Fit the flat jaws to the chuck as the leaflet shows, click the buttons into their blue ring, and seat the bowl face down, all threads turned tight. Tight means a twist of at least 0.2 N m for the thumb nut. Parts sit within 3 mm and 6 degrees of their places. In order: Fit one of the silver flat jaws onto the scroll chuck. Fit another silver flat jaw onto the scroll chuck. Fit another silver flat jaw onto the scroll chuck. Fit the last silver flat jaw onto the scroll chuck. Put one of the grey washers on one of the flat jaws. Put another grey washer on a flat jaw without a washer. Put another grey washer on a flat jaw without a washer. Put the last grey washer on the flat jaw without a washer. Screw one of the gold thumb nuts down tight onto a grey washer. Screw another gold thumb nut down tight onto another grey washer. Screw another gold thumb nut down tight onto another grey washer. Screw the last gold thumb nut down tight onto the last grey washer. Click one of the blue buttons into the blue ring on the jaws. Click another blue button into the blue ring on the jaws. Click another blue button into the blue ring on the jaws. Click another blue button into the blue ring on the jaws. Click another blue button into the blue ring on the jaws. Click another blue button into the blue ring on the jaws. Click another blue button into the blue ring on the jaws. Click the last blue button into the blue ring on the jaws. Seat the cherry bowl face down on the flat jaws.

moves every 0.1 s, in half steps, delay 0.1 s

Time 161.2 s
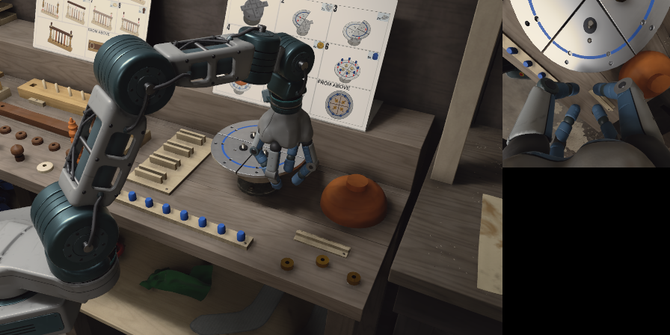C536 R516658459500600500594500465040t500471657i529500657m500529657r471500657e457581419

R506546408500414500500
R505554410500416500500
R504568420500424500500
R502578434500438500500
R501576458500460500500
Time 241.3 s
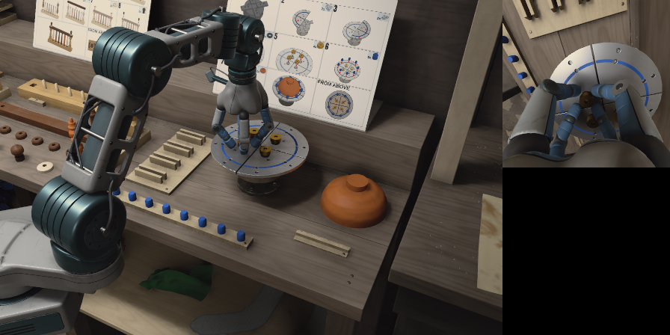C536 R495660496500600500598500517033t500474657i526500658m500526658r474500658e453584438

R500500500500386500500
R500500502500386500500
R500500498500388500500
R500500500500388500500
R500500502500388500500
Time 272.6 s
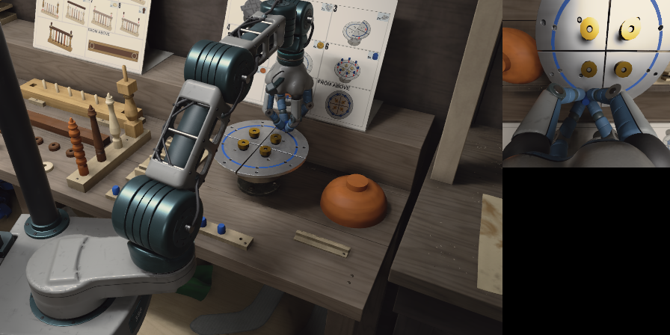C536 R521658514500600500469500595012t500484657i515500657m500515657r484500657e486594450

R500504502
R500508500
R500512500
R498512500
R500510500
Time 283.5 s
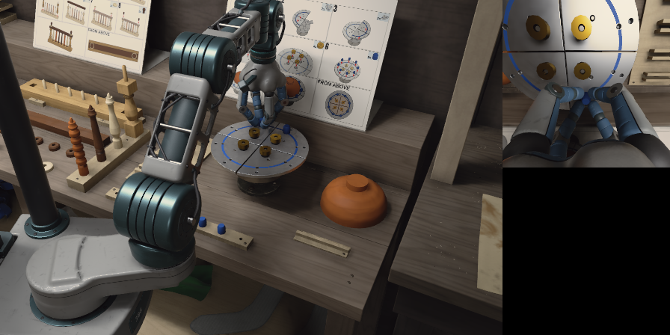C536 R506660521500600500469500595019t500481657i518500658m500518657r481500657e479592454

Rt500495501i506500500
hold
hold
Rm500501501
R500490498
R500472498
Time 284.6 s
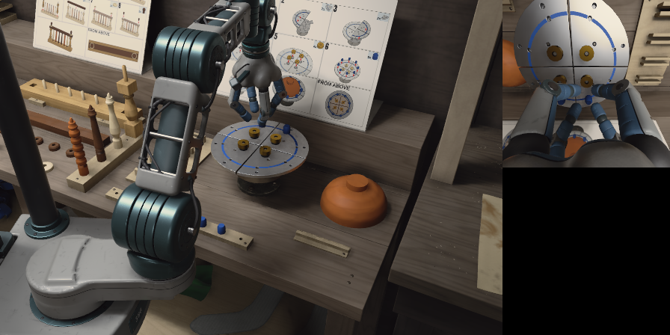C536 R503650509505599510469492595032t500474658i526500658m500525658r474500658e475584439

R462500390500500500500
R462510390492500503500
R463518393485500508500
R463526394483498510500
R465536397483500508500
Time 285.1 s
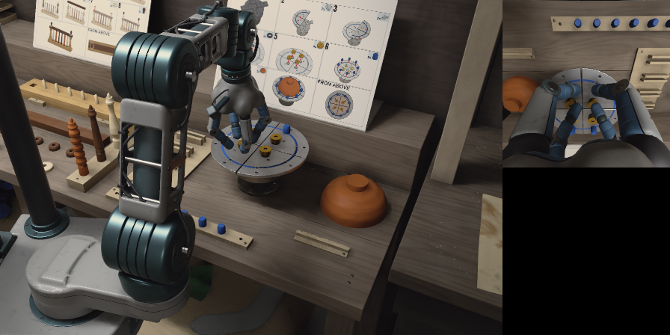C536 R493652481503600507469494595032t500474658i526500658m500525658r474500658e467575411

R466548399487500506500
R470560405
R474572420
R478584435
R483588456
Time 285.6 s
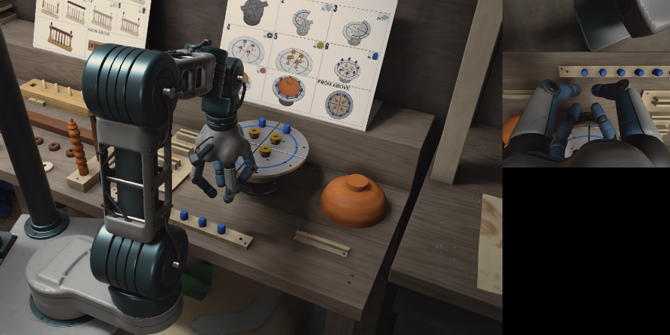C536 R485667457500600500469500595032t500474658i526500658m500525658r474500657e462572396

R491578477e502510514
R497562492e505514523
R501548496
R500532500
R500514500
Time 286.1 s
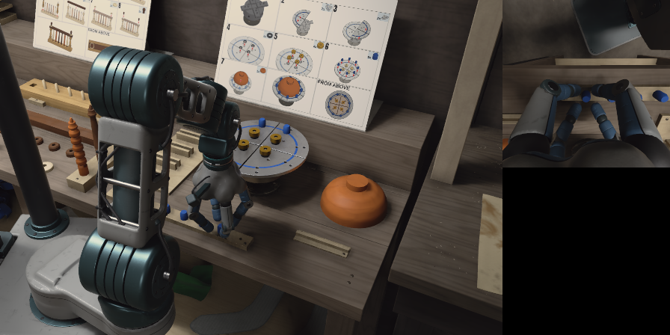C536 R484685452500600500469500595032t500474658i526500658m500525658r474500657e463575399

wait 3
R500500500
hold
Rt500506500i495500500m500494500r505500500
hold
Rt500506500i495500500m500494500r505500500
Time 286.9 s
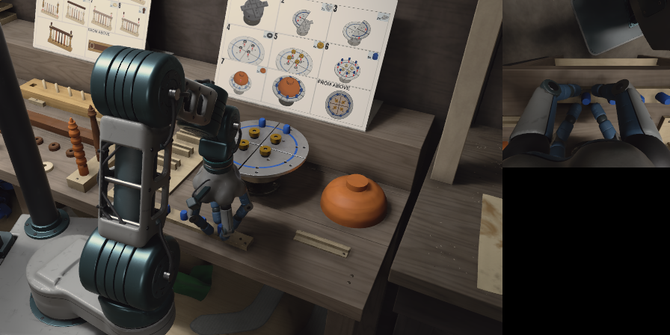C536 R483686452500600500469500595030t500475658i525500658m500525658r475500658e463575400

Rt500506500i494500500m500494500r505500500
Rt500506500i495500500m500494500r505500500
Rt500506500i494500500m500494500r505500500
Rt500501499i494500500m500499499r505500500
Rt500503498i498500499m500496498r502500499
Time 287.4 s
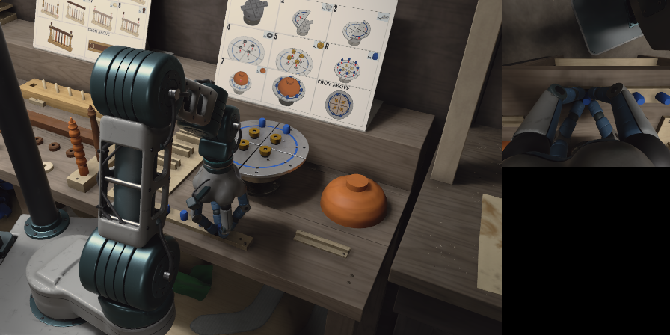C536 R483685452500600500469500595014t500484659i517500658m500517659r482500658e463575400

Rt500509495i490500494m500487493r510500494
Rt500514493i482500489m500479489r518500489
Rt500517491i477500486m500475485r523500486
Ri478500487r522500487
R500490500r521500488
R500472502m500476486
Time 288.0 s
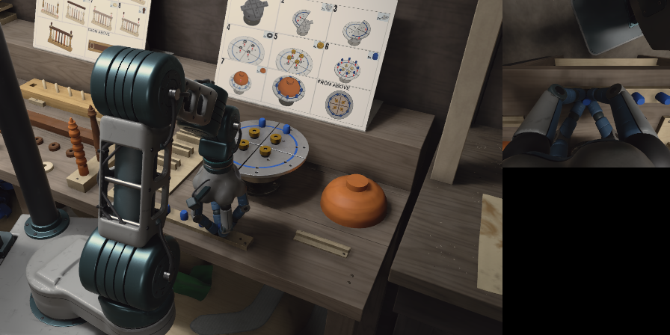C536 R483686452500600500469500595012t500485657i515500657m500516658r484500657e463575400

R503448504
R511424509
R522410521
R536408537
R550416553500500500500
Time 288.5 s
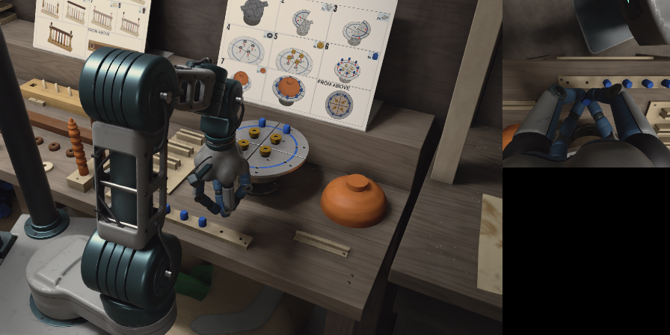C536 R486670454500600500469500595012t500485657i515500657m500516658r484500657e462573394

R562428564
R570440571504500497500
R573454576513500492500
R575466578517500490500
R579476579515500490500
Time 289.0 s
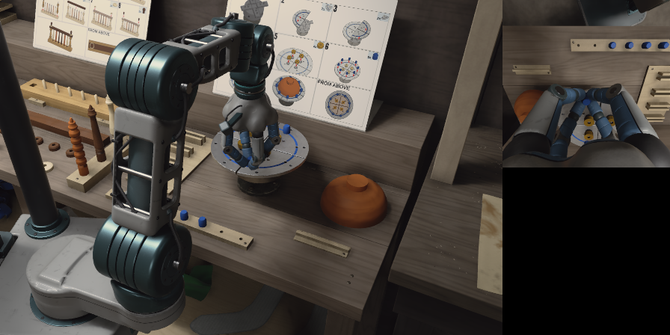C536 R501652471502600505469496595012t500485657i515500657m500516658r484500657e468574404

R582488583
R582500585
R573516578494500503500
R558532564483500508500
R539542543483500510500
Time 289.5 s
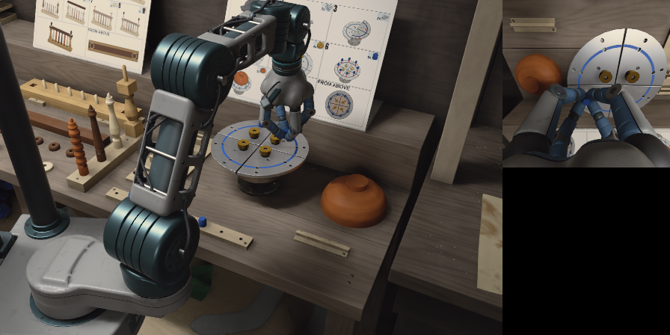C536 R521650492504599509468493595012t500485657i515500657m500516658r484500657e480581425

R520542521489500505500
R508530503496502501500
R500514498
hold
hold
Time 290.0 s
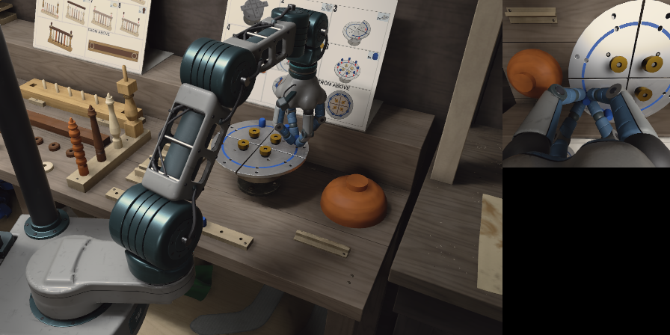C536 R526658497499600500469500595012t500485657i515500657m500516658r484500657e487588438

R498498500
hold
hold
hold
R500502500
hold
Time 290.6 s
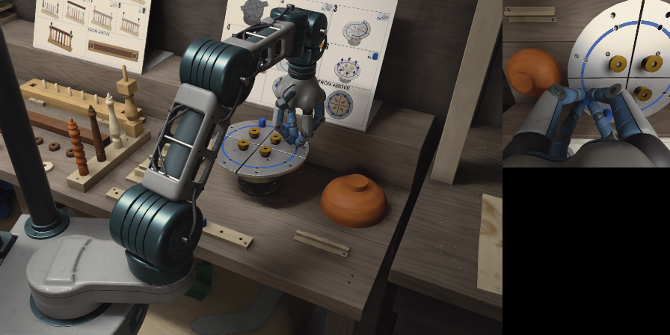C536 R526658497500600500469500595012t500485657i515500657m500516658r484500657e486588437

hold
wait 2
R500502500500498500500
R498506498
R498510498
R500510498
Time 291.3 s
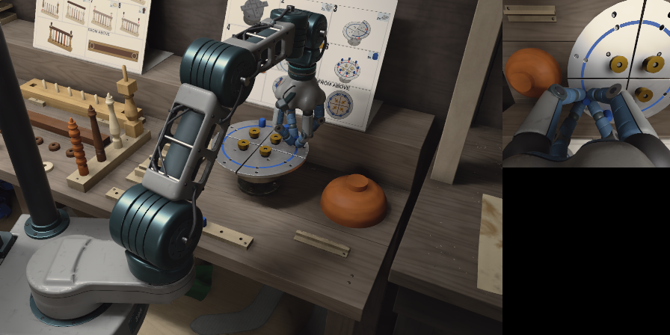C536 R526659497500600500468500595012t500485657i515500657m500516658r484500657e487588437

R500510500
R500510500
R500502500
R500498500
hold
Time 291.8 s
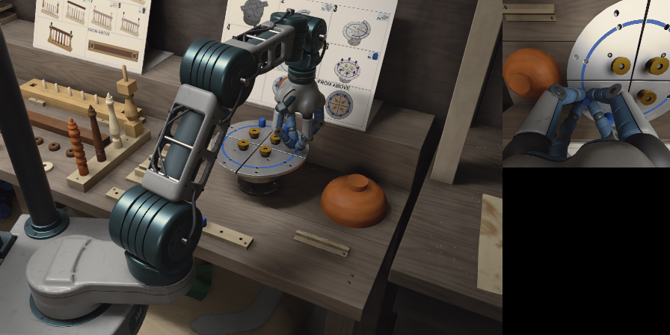C536 R526661497500600500468500595012t500485657i515500657m500516658r484500657e487589437

hold
R498496500t500508496i489500494m500487494r511500494
Rt500500499i501500500m500499500r501500500
Rt500498500i502500500m500502500r498500500
Rt500496500i504500500m500504500r496500500
Rt500491500i509500500m500509499r491500500
Rt500491500i508500500r490500500
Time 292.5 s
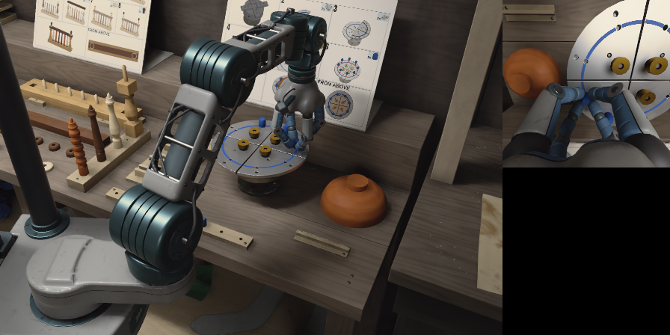C536 R526660497500600500468500595019t500481658i518500657m500519658r480500657e487588437

Rt500494500r495500500
Rm500502500r499500500
R502500498
Rt500501500
R500490498
R498470500500500498500
